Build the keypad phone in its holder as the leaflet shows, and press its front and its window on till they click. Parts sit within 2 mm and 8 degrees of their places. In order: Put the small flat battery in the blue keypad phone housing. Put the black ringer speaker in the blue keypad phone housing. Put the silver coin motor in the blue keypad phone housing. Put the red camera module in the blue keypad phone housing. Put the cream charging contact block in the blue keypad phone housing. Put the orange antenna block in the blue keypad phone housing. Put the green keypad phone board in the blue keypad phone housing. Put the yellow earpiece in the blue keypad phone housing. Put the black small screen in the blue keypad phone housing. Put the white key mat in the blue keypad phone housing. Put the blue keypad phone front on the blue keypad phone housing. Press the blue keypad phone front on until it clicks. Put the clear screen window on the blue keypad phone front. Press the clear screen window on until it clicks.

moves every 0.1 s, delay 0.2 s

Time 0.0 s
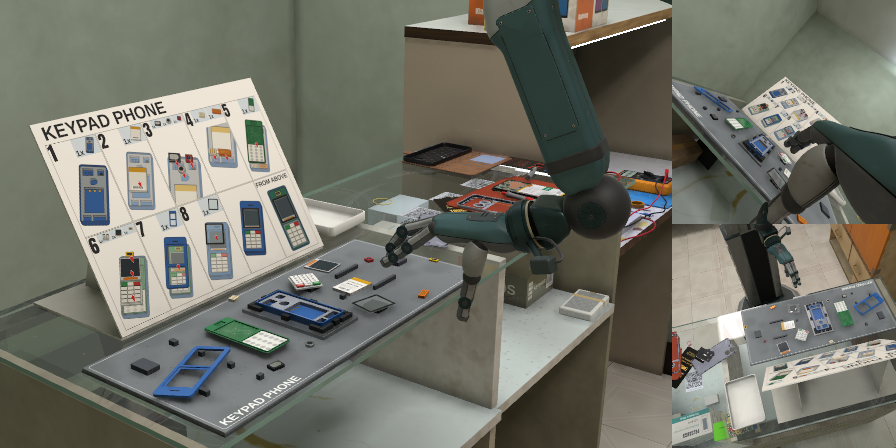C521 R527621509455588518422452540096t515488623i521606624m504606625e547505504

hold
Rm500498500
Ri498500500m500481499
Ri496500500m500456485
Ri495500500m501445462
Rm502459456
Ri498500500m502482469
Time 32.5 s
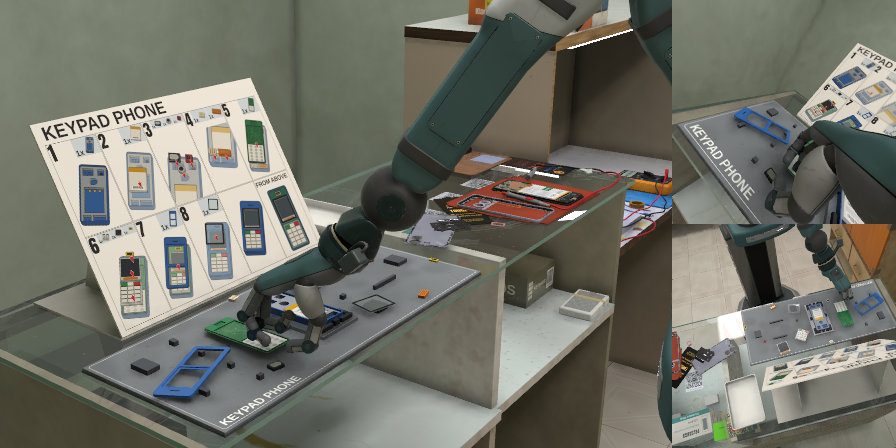C521 R480633488487598483409494541011t517529606i518565608m506543574e571516479

R499511497500500500500
R500510498
R500508499500500500500
R500504500
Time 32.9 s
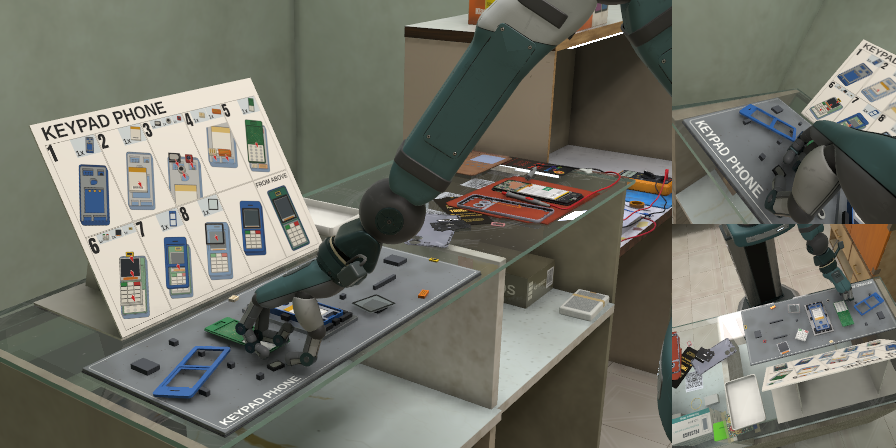C521 R480637486487598483409495540011t517529606i518565608m506543574e568518479

hold
hold
R499501501t500505500i500495500
hold
Ri500495500
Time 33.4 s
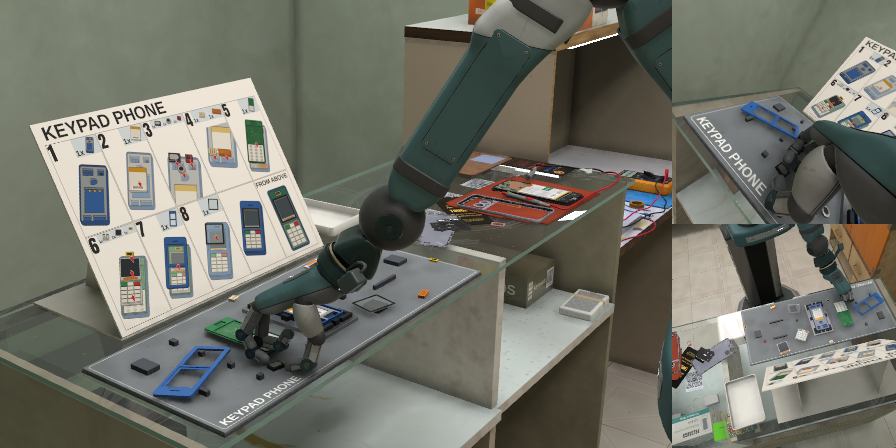C521 R480638486487598483409495540011t517529606i518565608m506543574e567519479

Ri501495500
Rt500502500i501495500
Rt500499500i500499500
R499501500t500500499i500499498m500500499
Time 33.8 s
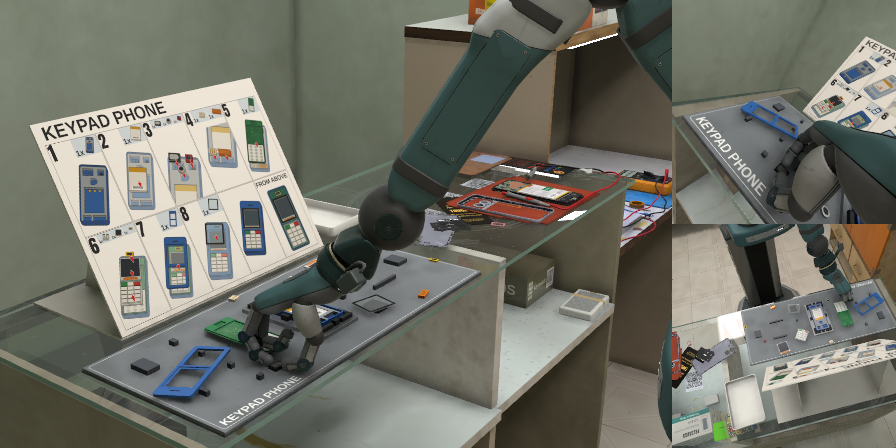C521 R480638486487598483409495540003t518533606i518559608m506543574e567519479

Rt500502499i500498498m500500497
Rt500502499
Rt500503499i500497499m500500497
Rm500500497
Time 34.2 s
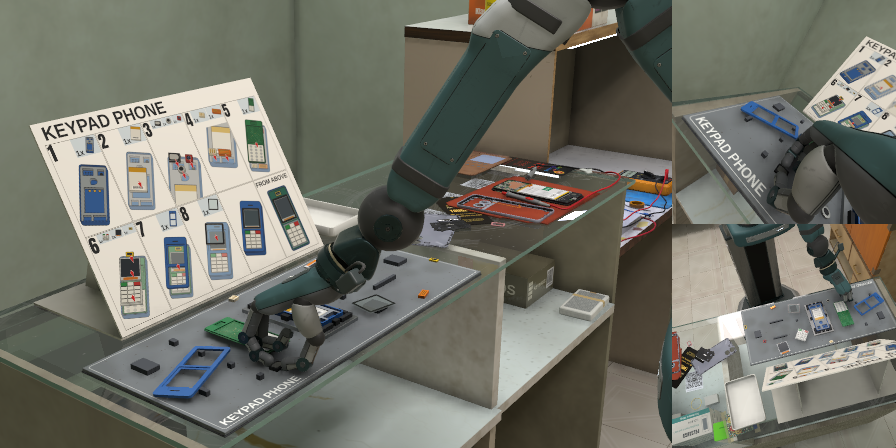C521 R479639486487598483409495540003t518533606i518558607m506543572e567519479

Rm500500497
Rm500500497
Rm500500497
hold
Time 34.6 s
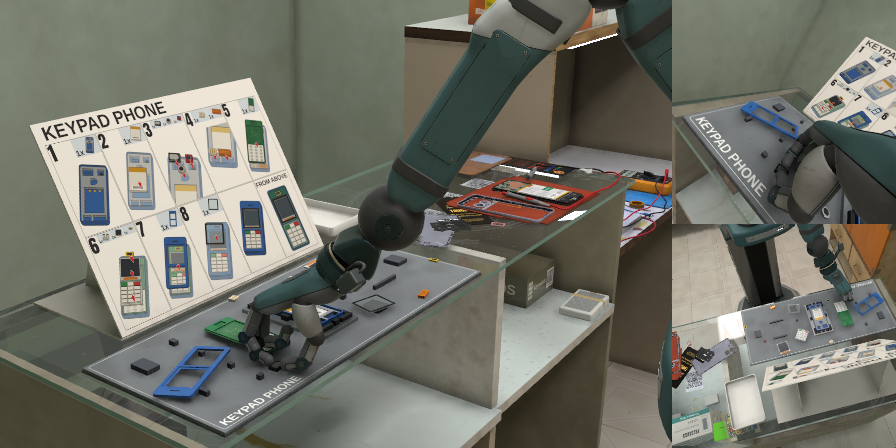C521 R479639486487598483409495540002t518533606i518558607m506543569e567519479

R500500500m500500497
R500497500
R500494500
R499489502i501496499m500501500
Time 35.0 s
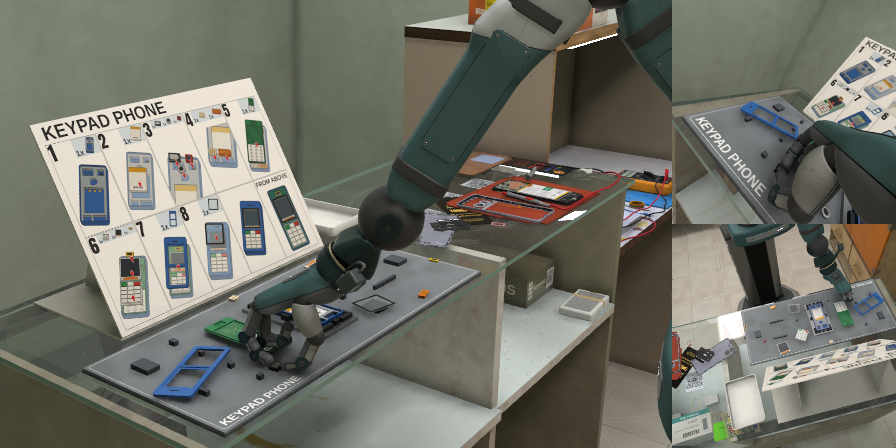C521 R479638486487598483409495540002t518534606i518558607m507544566e567519479

R499485505t500501499i500497499m500501501
R499485513501501499500m500500502
R497487524502502499500m500500502
R496493537503503499500m500500502
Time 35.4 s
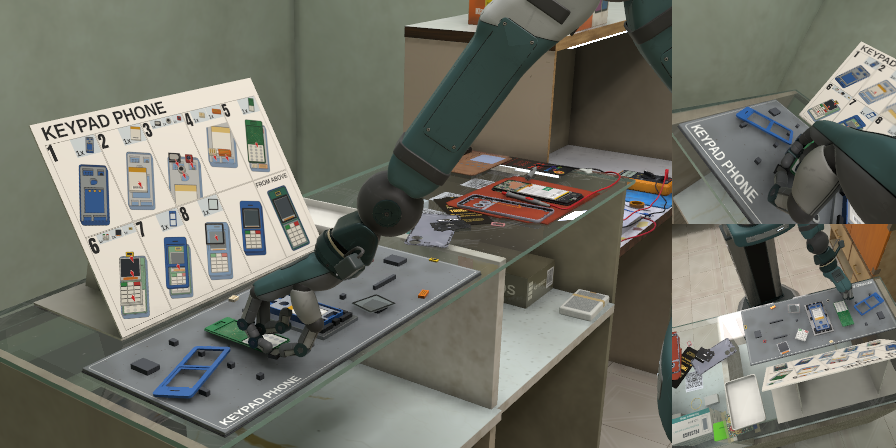C521 R479634488487598483409495541002t518534606i518558608m507544565e569517479

R495497548504504498500
R494500554504505498500
R494501555504504498500
R495503552504504498500
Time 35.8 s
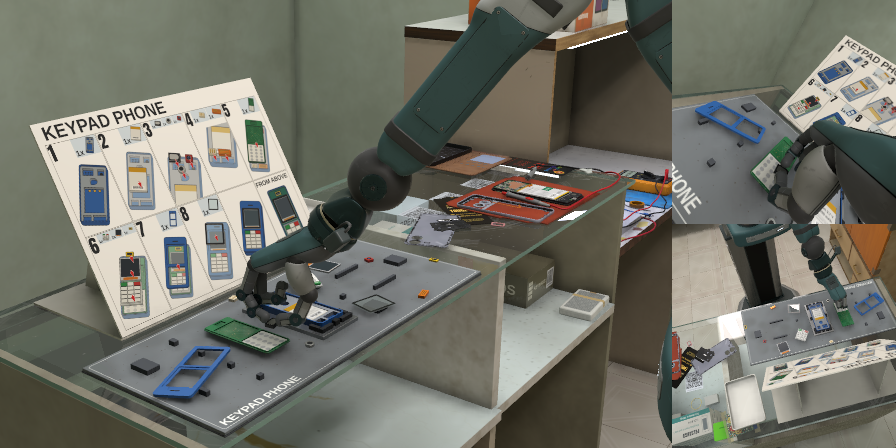C521 R477631504489599488411495545002t518534606i518558608m507544567e570517483

R495504546504503498500i501496498
R497504533
R499503521502501499500m500500499
R500502510i500497499
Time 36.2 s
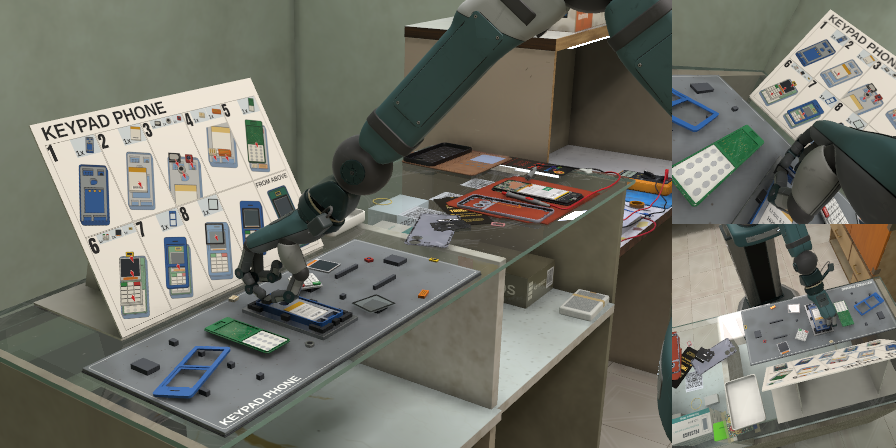C521 R475632522491599493413495549002t518534606i518558608m507544567e567522491

Rm500500501
Rm500500501
R501500501
hold
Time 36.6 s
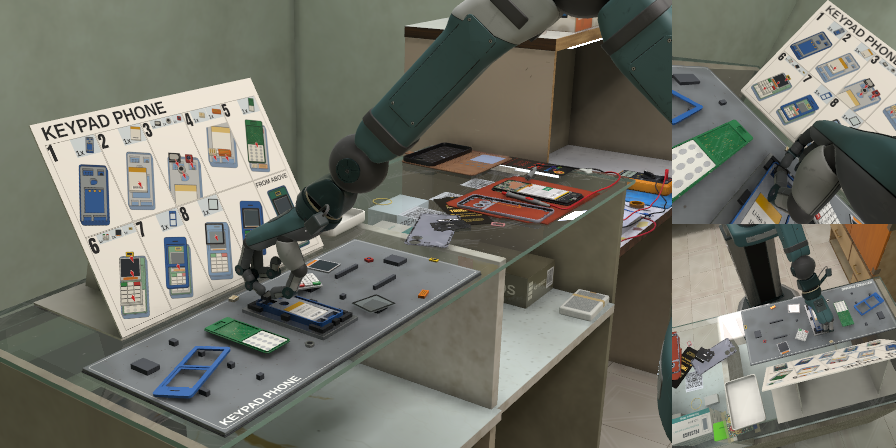C521 R475633527492600495413495549002t518534606i518558608m507544567e566523493

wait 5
R500501499
R500503499
R500504500
R500504500
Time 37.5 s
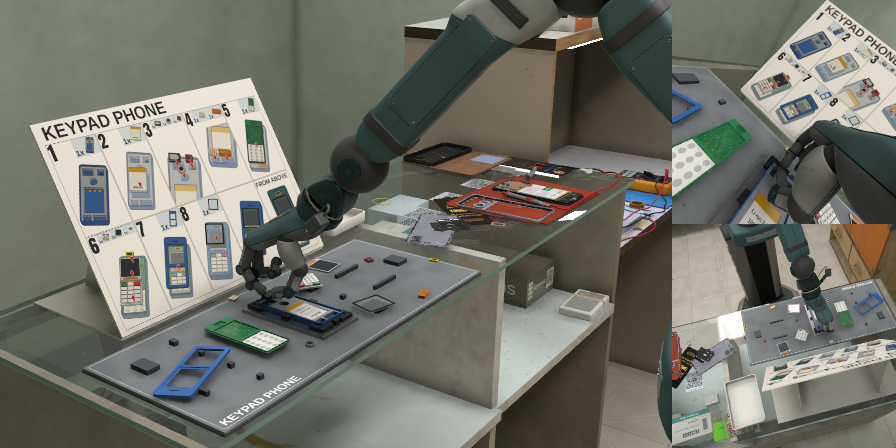C521 R475633527492600495413495549002t518534606i518558608m507544568e566523493

R500504500
hold
hold
hold
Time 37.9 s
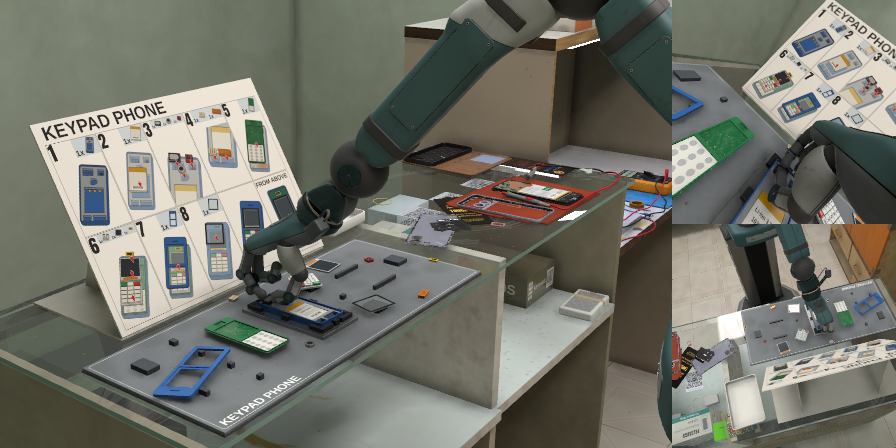C521 R475635527492600495413495549002t518534606i518558608m507544568e565524493

R500500501
R499500501
hold
hold
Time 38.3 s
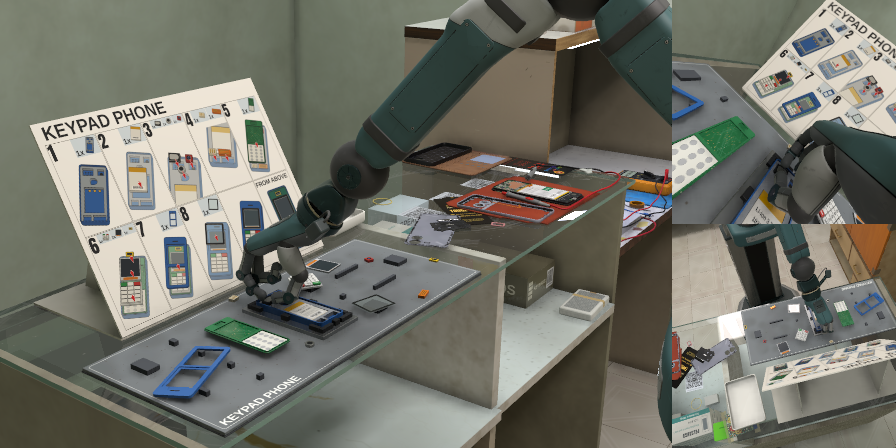C521 R475635527492600495413495549002t518534606i518558608m507544568e565524493

hold
Rt500501500i500498499
Rt500499500i500499500
Rt500498500i500502500
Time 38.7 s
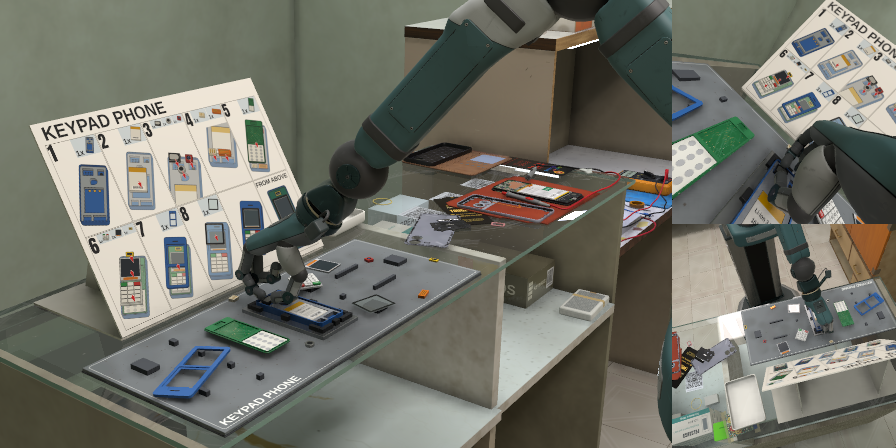C521 R475635527492600495413495549002t518534606i518558608m507544568e565524493

Rt500496501i499504500
Rt500498500
hold
hold
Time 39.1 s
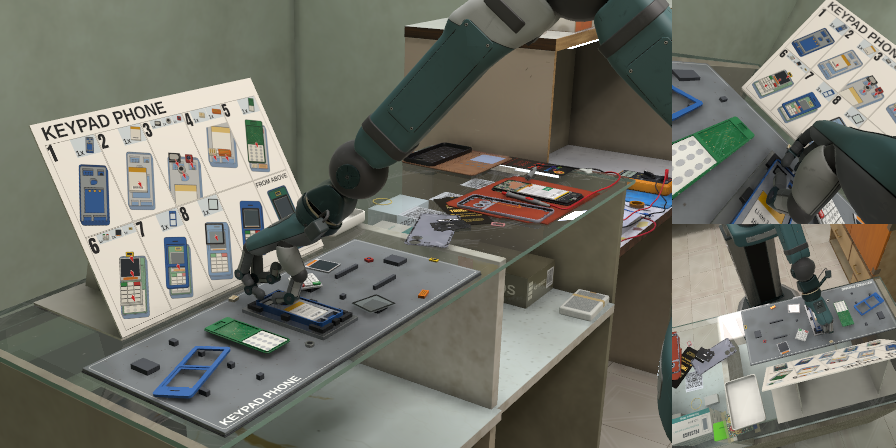C521 R474635527492600495413495549006t518531607i518560608m507544568e565524493

Ri500501500
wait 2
R500499500
R500496500
R501491501500501500500i500502500m500500502
R502487502498502500500i500501500m500499504
R503487504496505500500m500499505
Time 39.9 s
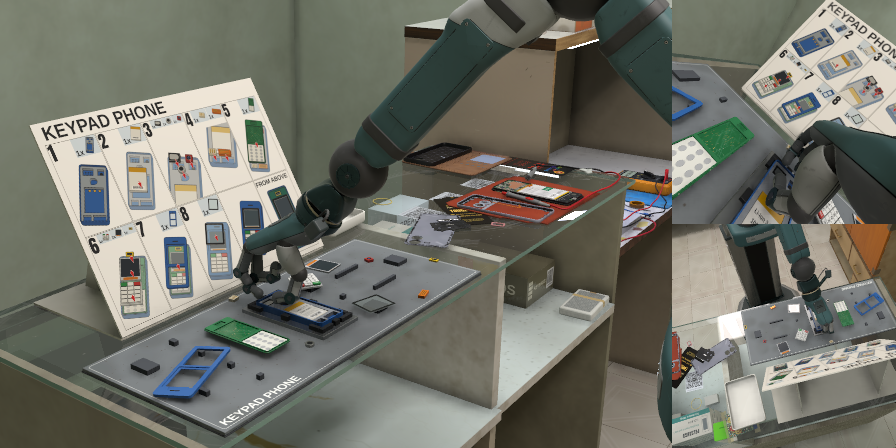C521 R474635527492600495413495549007t518531606i518562608m507544568e565524493

R504488507495508500500
R505492507494508500500m500500503
R504497506496506500500
R502499504497504500500
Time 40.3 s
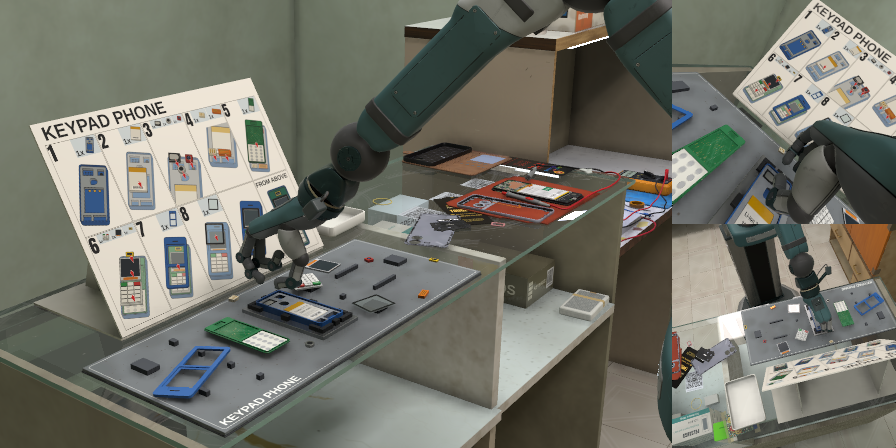C521 R476629529491599491417498555007t518531606i518563608m507543572e568521493

R501500502
hold
hold
hold
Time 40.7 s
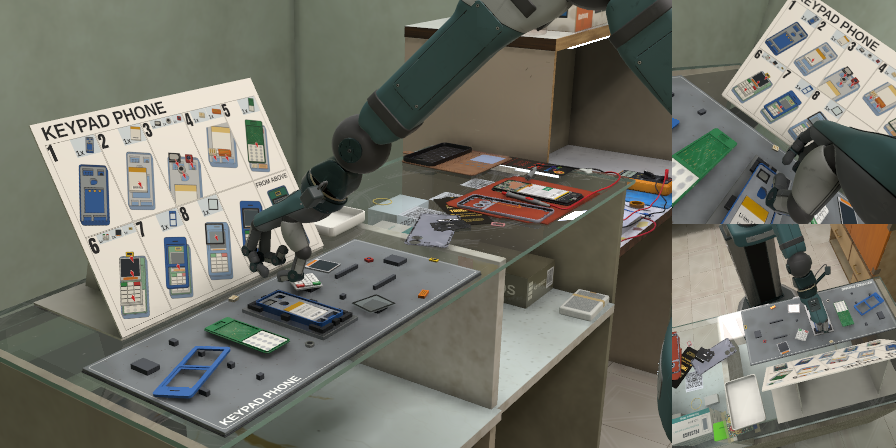C521 R476628530490599487420500561007t518531606i518563608m507543574e569521494

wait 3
R504500493t500501500
R508500484500499501500
R515501470500498503500
R522504458499497504500
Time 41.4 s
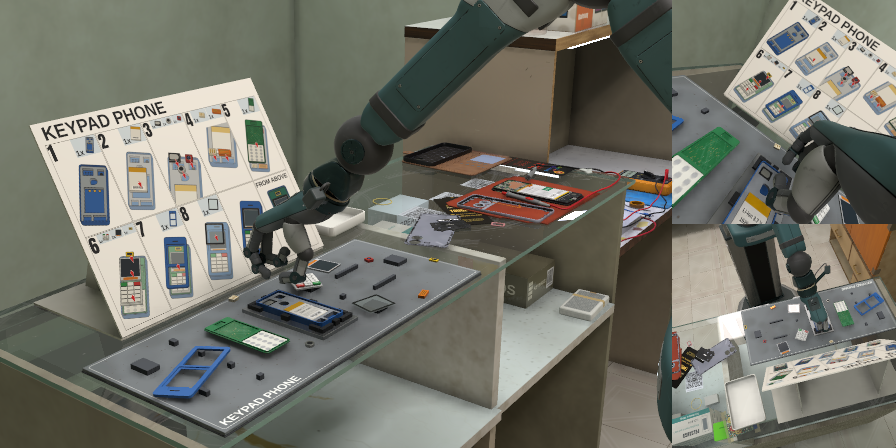C521 R478628528490599487420500560007t518531606i518563608m507543574e569521493

R526508451499496504500
R525510452498496504500
R519510463499497503500
R512508476499498502500
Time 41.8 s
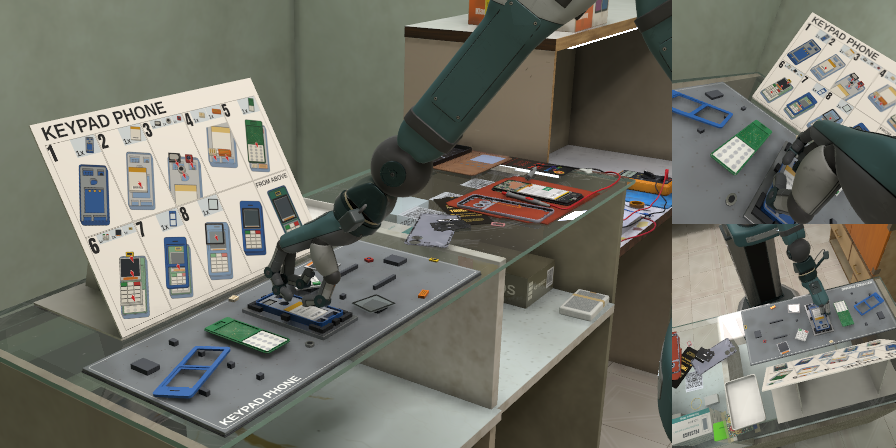C521 R487631511485598485418496557007t518531606i518563608m507543574e574515487

R505505488
hold
hold
hold
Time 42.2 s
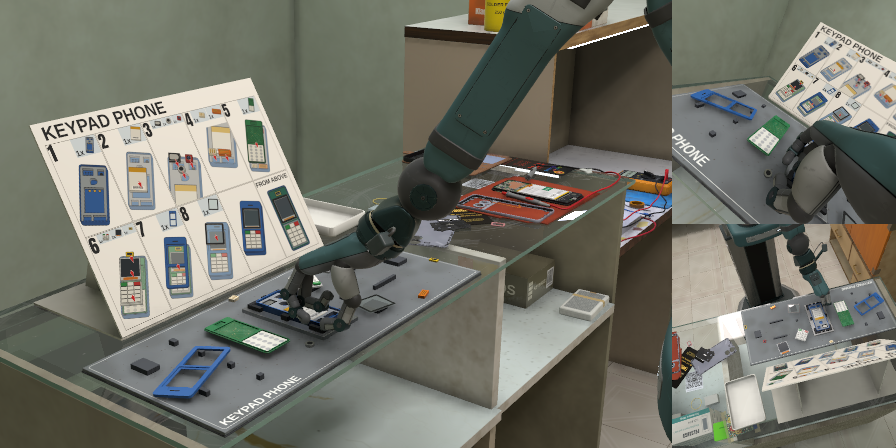C521 R491633503483597484416494555007t518531606i518563608m507543574e576514483

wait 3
R499500499500500500500
R498500498
R497502496
R497505495499500500500
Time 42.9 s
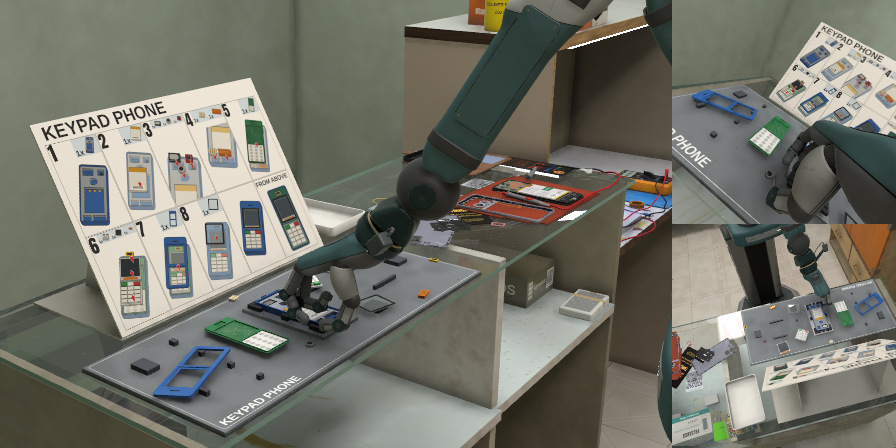C521 R491633503483597483416495554007t518531606i518563608m507543574e576514483

R497509495
R498511497
R499510499
R500508499500500500500
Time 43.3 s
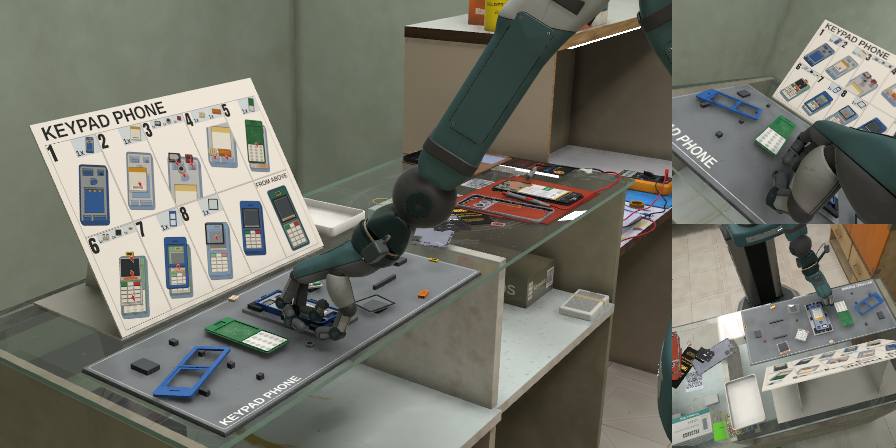C521 R489636501483597482416495554007t518531606i518563608m507543574e574515483

R500504500
hold
hold
hold
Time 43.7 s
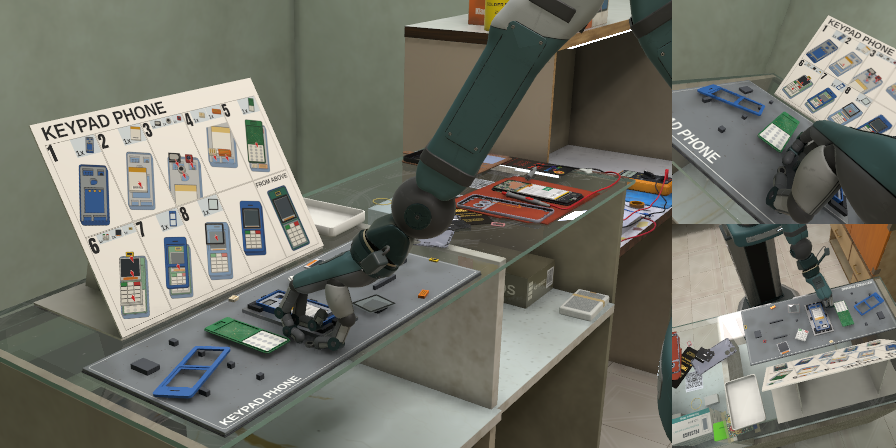C521 R489638501483597482416495554007t518531606i518563608m507543574e572517484

Rt499504500i500495500
hold
Rt500504500i501495500
Ri501495500
Rt500502500i501495500
Rt500498499i500499499
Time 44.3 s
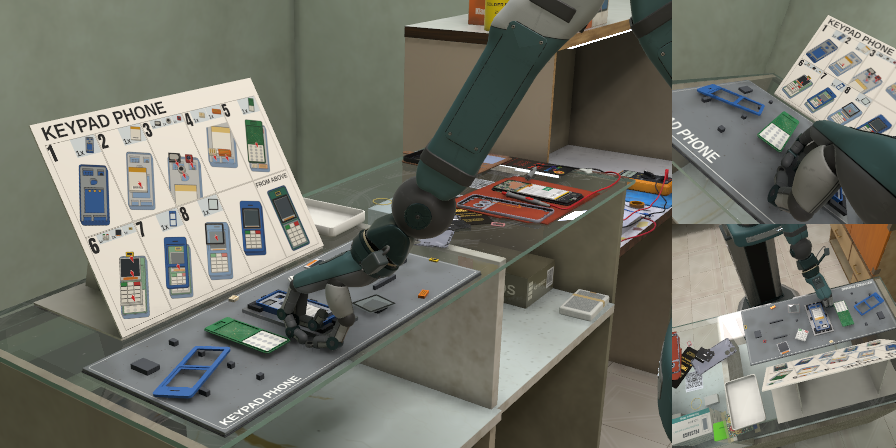C521 R489639501483597482416495554002t517534606i518559608m507543574e572517484

Rt500501498i500498497m500500498
Ri500498498m500500497
Rt500503499i500497499m500500497
Rt500502500i500498500m500500497
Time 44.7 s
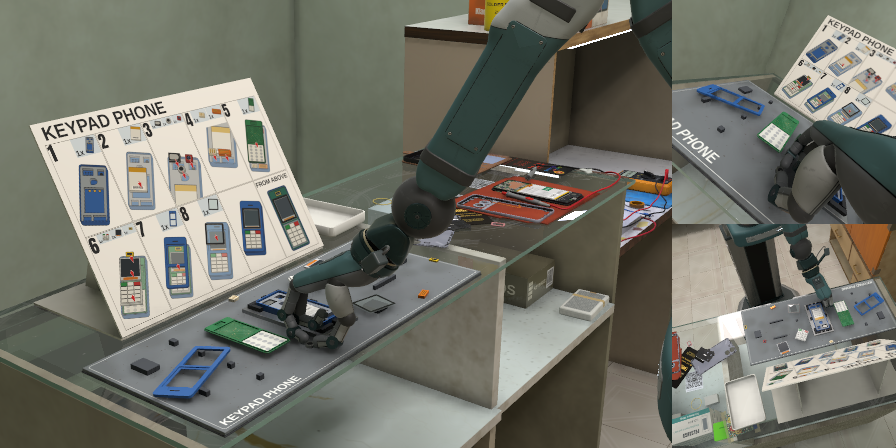C521 R489638501483597482416495554001t517534606i519556608m507543574e572517484

Rt500501500m500500497
Rm500500497
Rm500501498
hold
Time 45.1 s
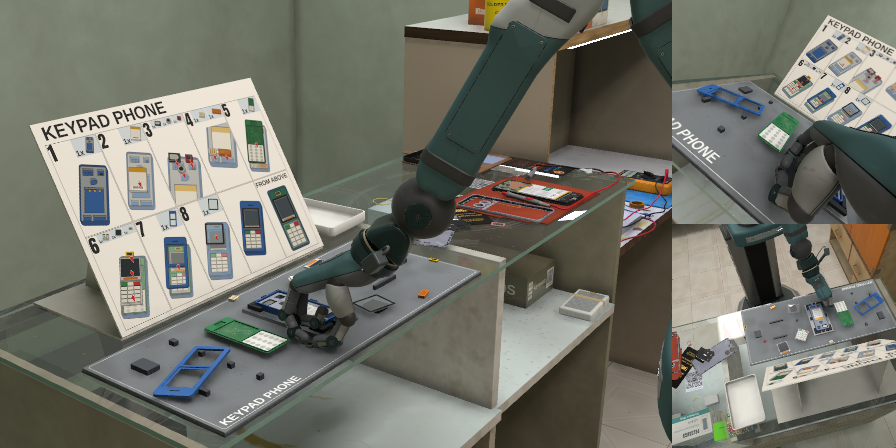C521 R489638501483597482416495554000t517534606i519556608m507543570e572517484

hold
R499498500
R499494500t501503499i501497499
R499488501m500500499
R499485504
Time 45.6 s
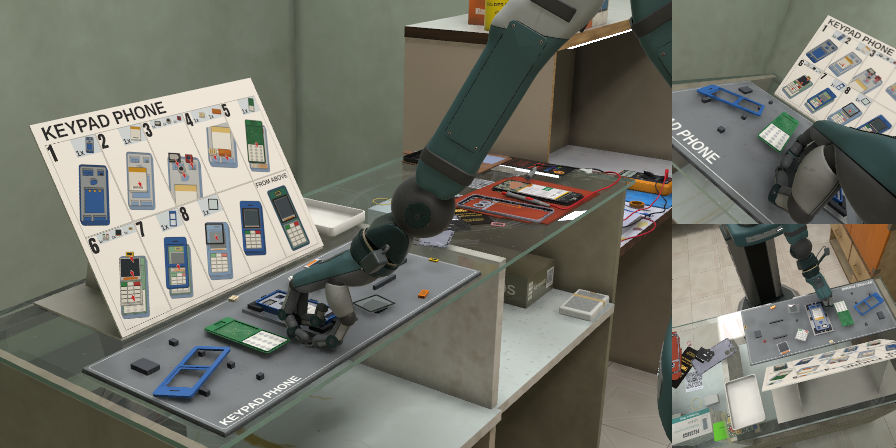C521 R489638501483597482416495554001t517534606i519556608m507544568e572517484

R496486512501501500500i500498499m499500500
R493489521501502499500m500500501
R488493533502503499500
R486498542502504498500
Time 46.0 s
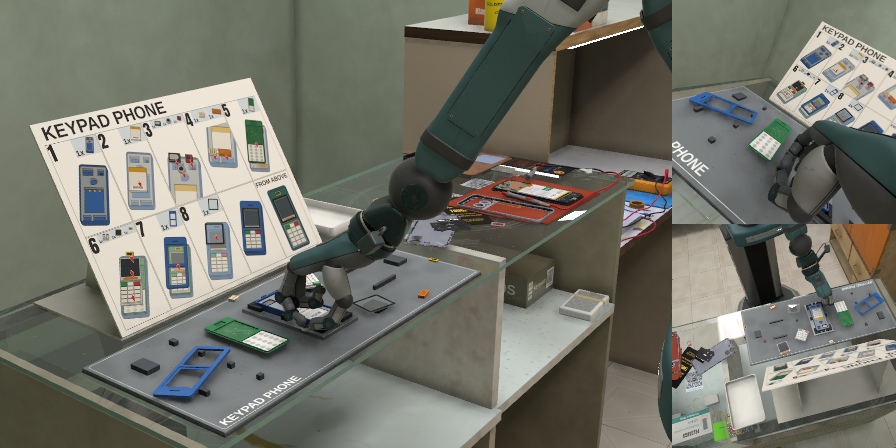C521 R488633504483597483417495555000t518535606i519556608m506544567e575515484

R485502543502504498500
R487504539502503499500
R491504529502502500500
R496504519
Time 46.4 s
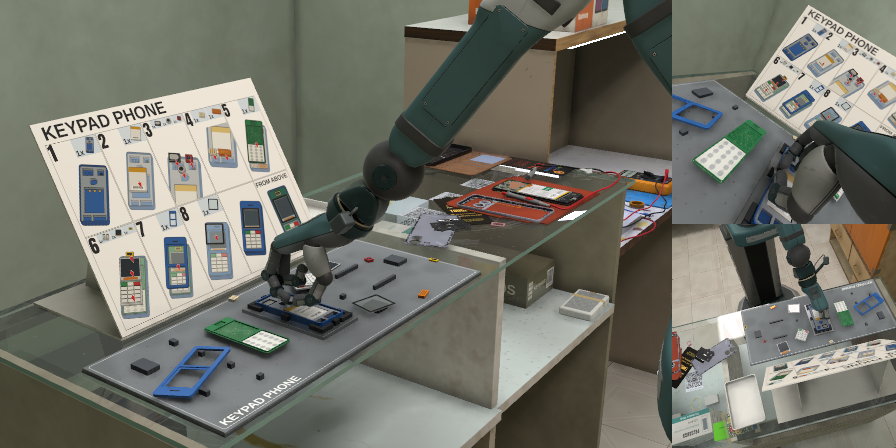C521 R482632520485598486420496559000t518535606i519556608m507544568e572518489

R498502509501501500500
hold
hold
hold
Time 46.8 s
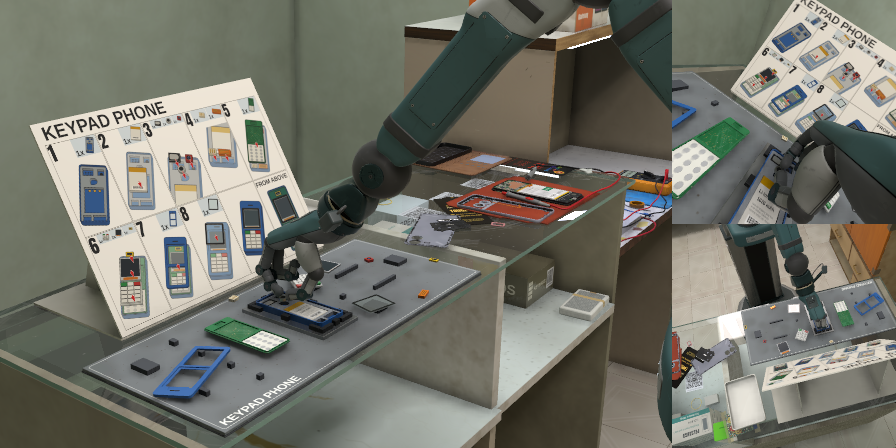C521 R480633526485598488421495561000t518535606i519556608m507544568e569521493

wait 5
R501500501
R501501501
R501503502
R501505501
R501505501
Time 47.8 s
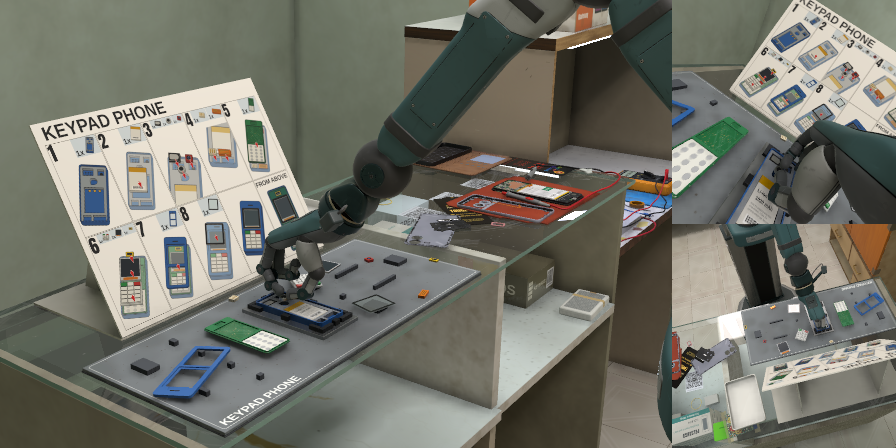C521 R480633527485598488421495561000t518535606i519556608m507544568e569521493

R500504500
R500502500
R500501500
hold
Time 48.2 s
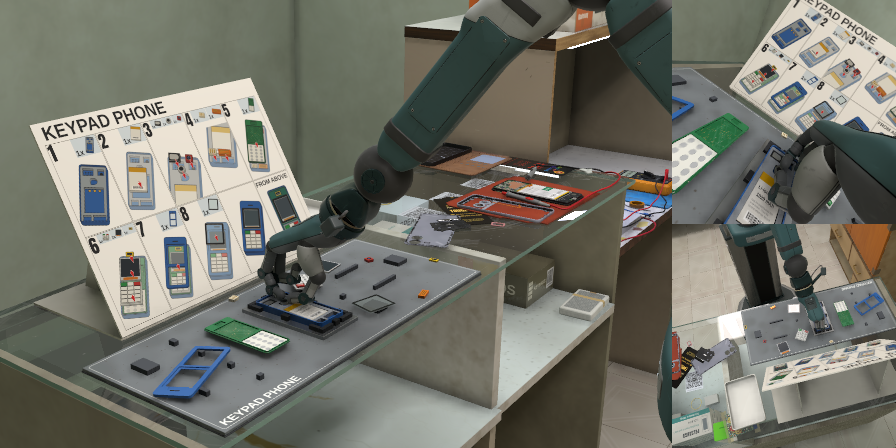C521 R481635527485598489421495561000t518535606i519556608m507544568e568521493

hold
hold
hold
hold
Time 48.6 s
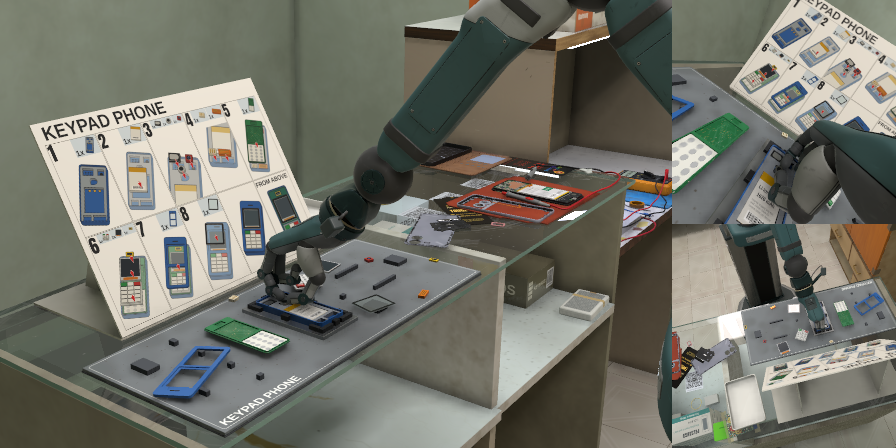C521 R481635527485598489421495561000t518535606i519556608m507544568e568521493

hold
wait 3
Rt499502499
hold
hold
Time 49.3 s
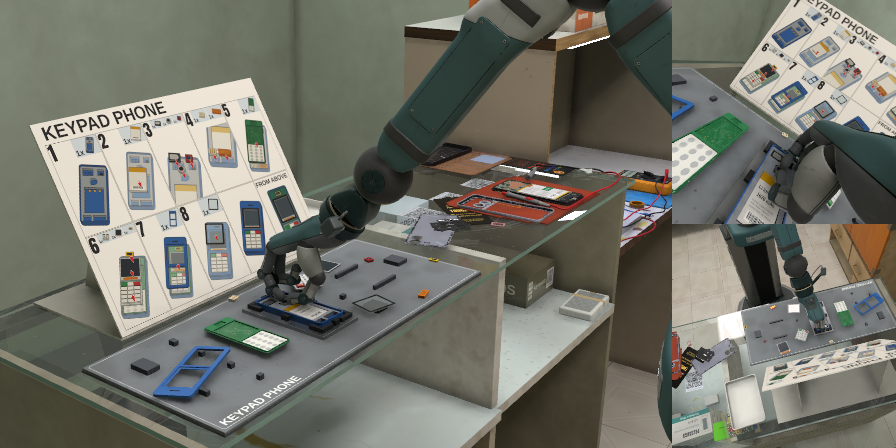C521 R481635527485598489421495561000t518535606i519556608m507544568e568521493

hold
hold
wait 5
Rt500501500i500498500
Rt500501500i500499500
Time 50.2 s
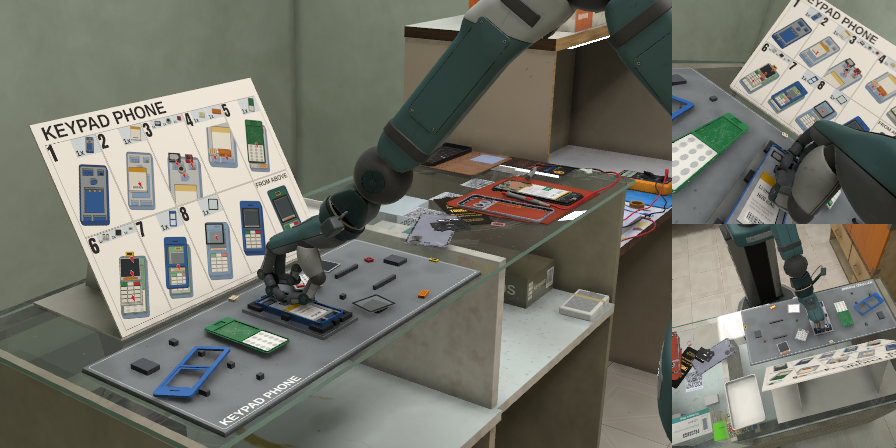C521 R481635527485598489421495561000t518535606i519556608m507544568e568521493

Rt500498500i500502500
Rt500496501i500504499
R499500499
Rt500497500
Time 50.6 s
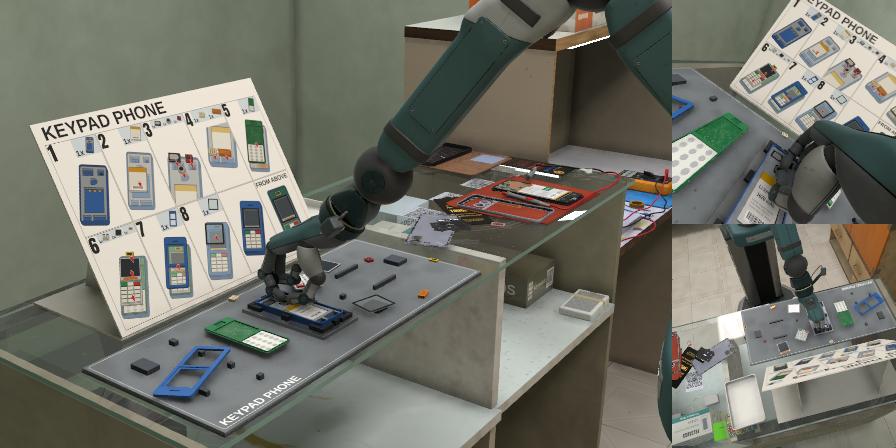C521 R481635527485598489421495561000t518535606i518556609m507544568e568521493

hold
Rt500498500
R500499501
R500496501
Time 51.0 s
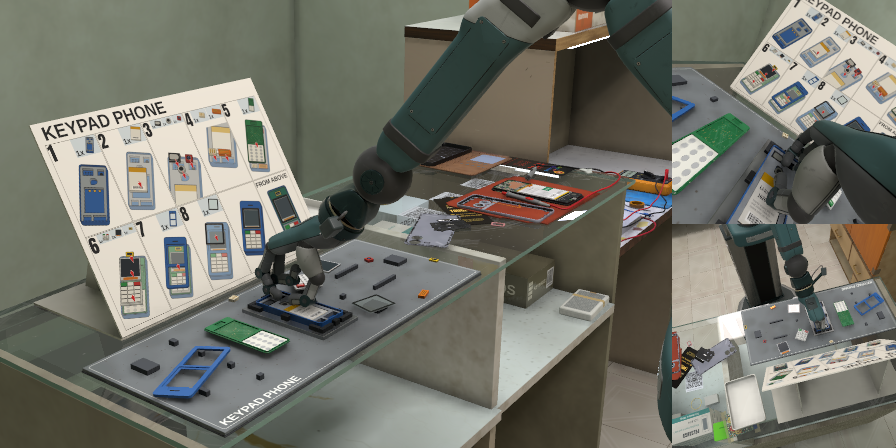C521 R480635527485598488421495561005t518532606i518560608m507544568e568521493

R500492501t500500501i500502500m500500501
R501488501500500499500t500502500m500500503
R501486502499500498500t500502500i500501500m500499504
R502487504499500497500m500499504
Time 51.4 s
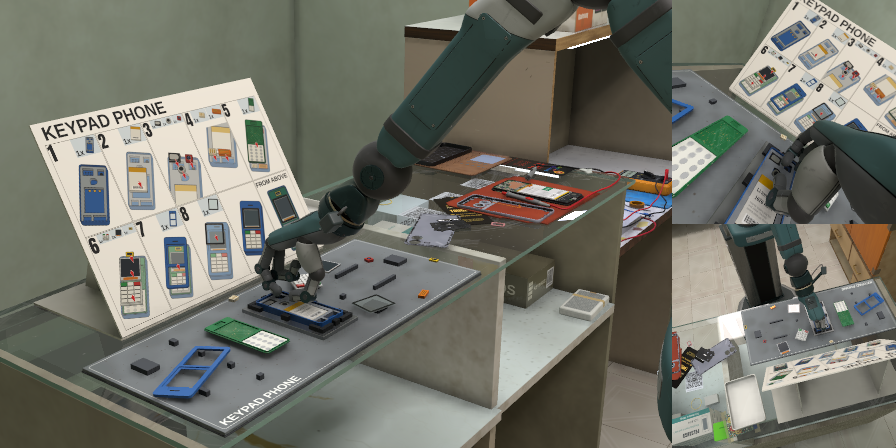C521 R480633527485598489421495561007t518531606i518561608m507544568e569521493

R502490504499500496500m499500503
R501495503
R501498502m500500501
R500500501500500499500m500500501
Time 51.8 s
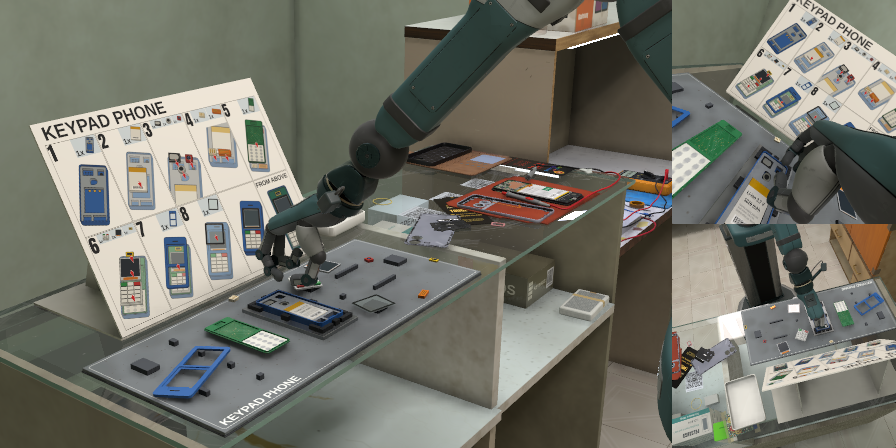C521 R481628528489599487421499561005t518532606i518562608m506543573e571519492

hold
R500500500
hold
hold
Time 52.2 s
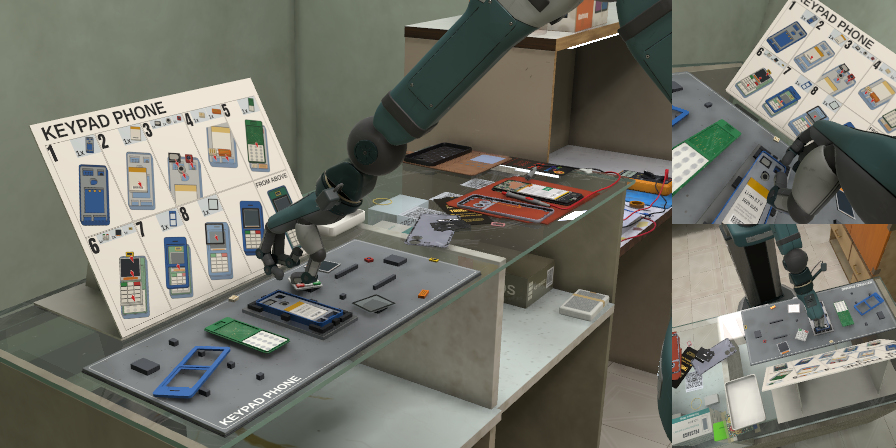C521 R481628529490599487421500561005t518533606i518562608m506543574e571519493

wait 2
R503500504500501500500t500499500i499501500
R507499510500502500500
R514499520500505501500
R521499529501507501500
R527500537501508501500
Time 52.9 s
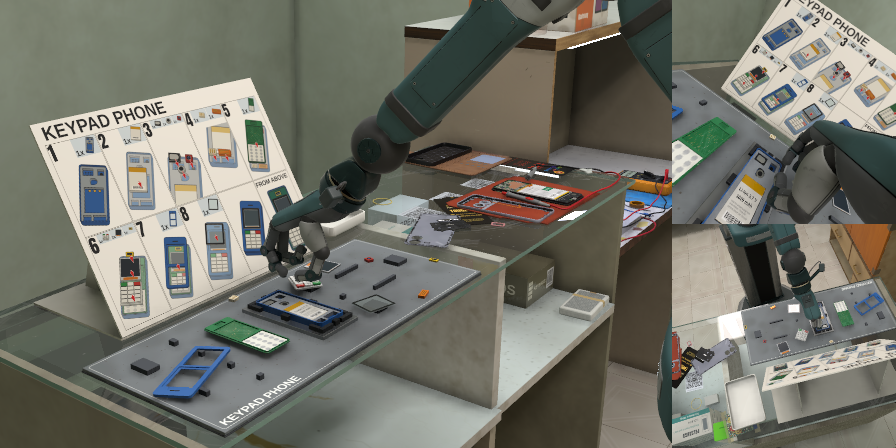C521 R483628531490599487422500562006t518532606i518562608m506543574e572519493

R529501542501509501500
R531502545501510501500
R532502545501510501500
R532503545501510501500
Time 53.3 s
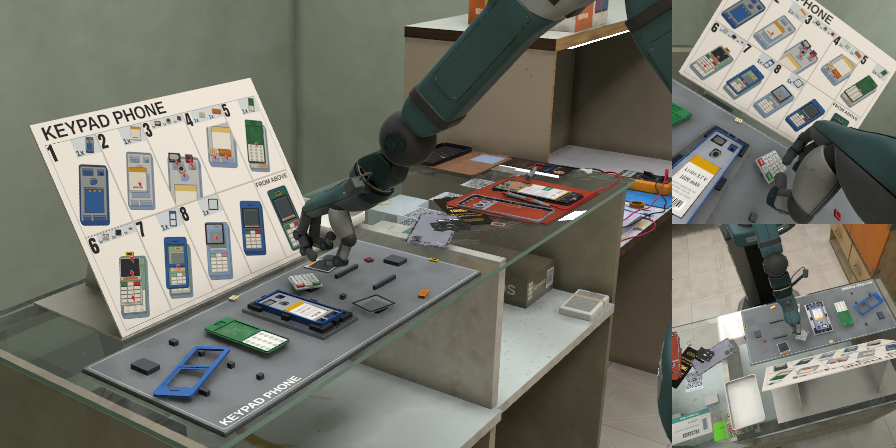C521 R494628547487599490430498572006t518532606i518563608m506544574e576517497

R531504545502510501500
R529507541501509500500
R526509535501508500500
R519508526501505500500
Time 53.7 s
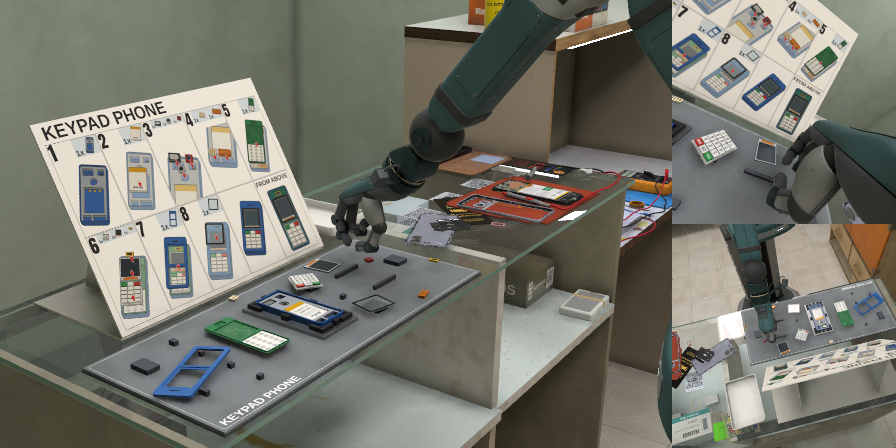C521 R505630563484599493440496580006t518532606i518563608m506544574e580518504

R512506517501503500500
R506503508
R503501503
hold
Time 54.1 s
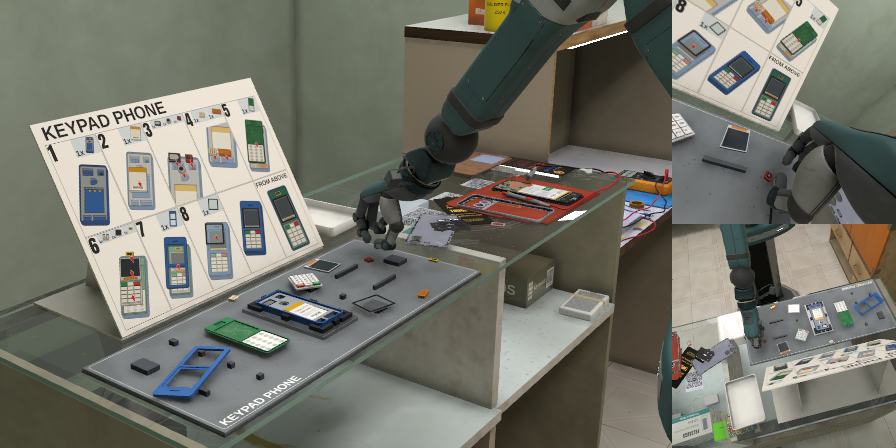C521 R513633574484599496447495585006t518532606i518563608m506544574e582520509

hold
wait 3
R499500499500501501500
R498501498
R497503497499501502500
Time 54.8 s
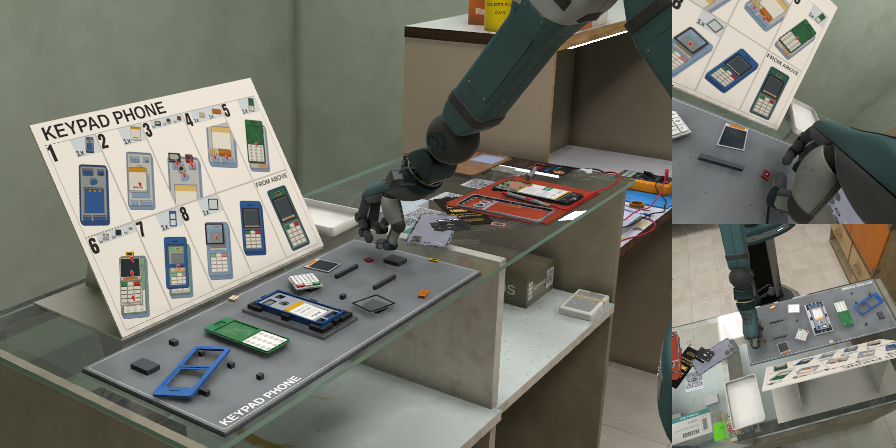C521 R513633574484599496447495585006t518532606i518563608m506544574e582520509

R496506496499502502500
R496509497499502502500
R497511498499501501500
R499510499
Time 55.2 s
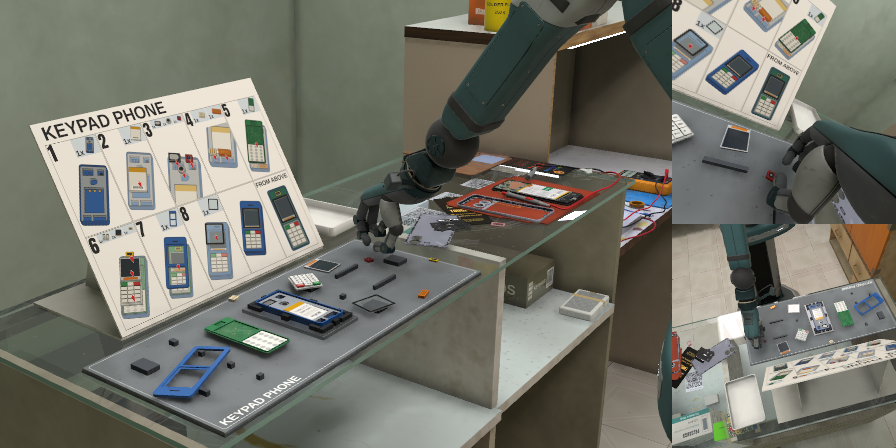C521 R512634573481598495449495586006t518532606i518563608m506544574e581520509

R500508499
R500505500
hold
hold
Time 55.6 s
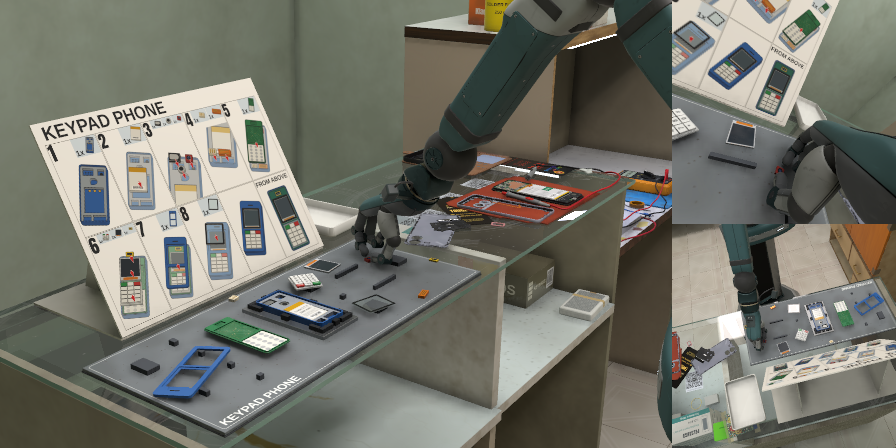C521 R511638573481598494450495586006t518532606i518563608m506544574e579522511

Rt500505501i501495500
hold
Rt500504500i501495500
Rt500502500i500495500
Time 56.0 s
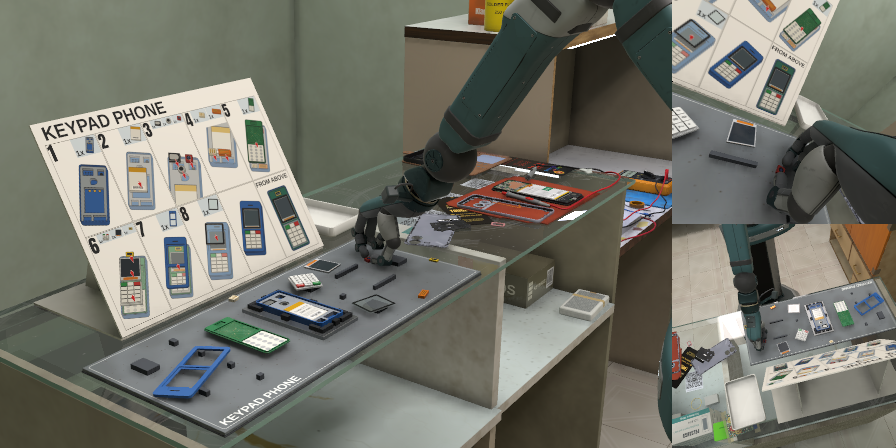C521 R511639573481598494450495586004t518533606i518560608m506544574e579523511

Rt500499500i500499500
Rt500499499i500498498m500500499
Rt500501498i500497497m500500497
hold
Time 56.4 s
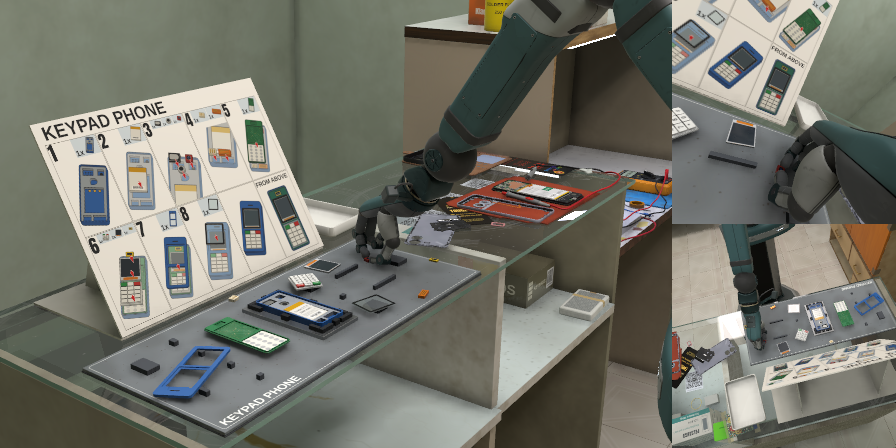C521 R511638573481598494450495586001t518535607i518557608m506543574e579523511

R500500500t500503499i500496499m500500497
Rm500500497
Rm500500497
Rm500500497
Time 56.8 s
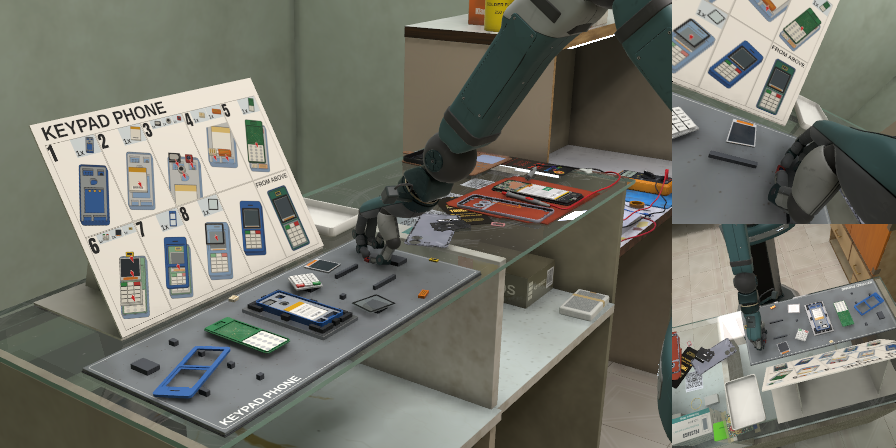C521 R511639573481598494450495586001t518534606i519557608m506544571e579523511

Ri501497498m500500497
R500500500
R500497500t500502500i500498499m500501498
R500493500m500501500
